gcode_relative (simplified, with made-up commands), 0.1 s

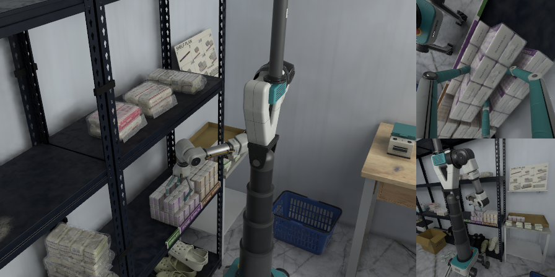R 429 8 777, 19 -1 -98, 98 -1 19, 65, tips 0 -44 200, 31 18 199, -31 19 200. Base. Camera -549 1544 2117, 40 -77 -49, -89 -46 0

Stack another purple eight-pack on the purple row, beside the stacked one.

G91 G1 X0.0 Y0.0 Z0.0 A0.0 B0.0 C0.0 S96.3
M100 (thumb) 0.0 -7.0 0.0
M100 (index) 3.0 2.0 0.0
M100 (middle) -5.0 3.0 0.0
